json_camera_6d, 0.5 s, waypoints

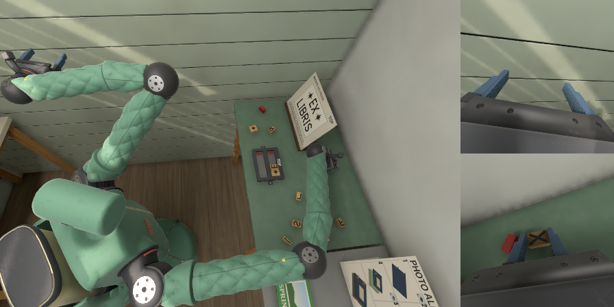R 567 61 1159, 74 32 59, -1 89 -46, 41. L -724 -392 851, 3 -85 52, 99 10 11, 110. Base. Camera 1947, 4 -46 -89
{"right": {"position": [0.567, 0.061, 1.159], "rotation": [0.674, -0.340, -0.656, -0.007, 0.885, -0.465], "gripper": 0.041}, "left": {"position": [-0.724, -0.392, 0.851], "rotation": [0.146, -0.515, -0.845, 0.989, 0.103, 0.108], "gripper": 0.110}, "base": [0.000, 0.000, 0.000]}

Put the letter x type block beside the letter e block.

{"right": {"position": [0.502, 0.037, 1.122], "rotation": [0.639, -0.535, -0.553, 0.315, 0.838, -0.446], "gripper": 0.031}, "left": {"position": [-0.725, -0.391, 0.850], "rotation": [0.144, -0.514, -0.845, 0.989, 0.102, 0.106], "gripper": 0.110}, "base": [0.000, 0.000, 0.000]}
